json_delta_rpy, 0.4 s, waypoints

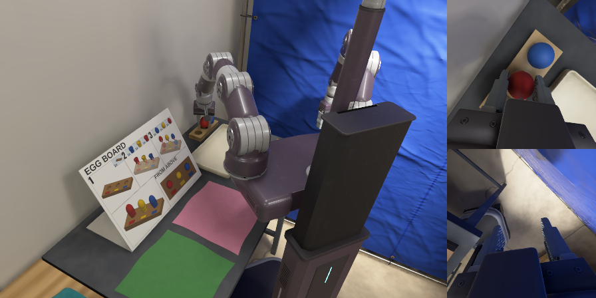R 409 -433 70, -1 1 -100, 1 -100 -1, 62. L 640 95 55, 32 -14 -94, -40 -92 0, 41. Base. Camera -586 575 864, 73 -35 -59, -40 -92 5

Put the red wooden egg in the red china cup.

{"right": {"position": {"x": -0.3, "y": 0.1, "z": 0.2}, "rotation": {"roll": -0.3, "pitch": -0.4, "yaw": -0.4}}, "left": {"position": {"x": -38.2, "y": -13.1, "z": 50.9}, "rotation": {"roll": 0.1, "pitch": 0.5, "yaw": 9.0}, "grip": 0.37}, "base": {"forward": 0.3, "left": -0.2, "turn_left": 0.0}}
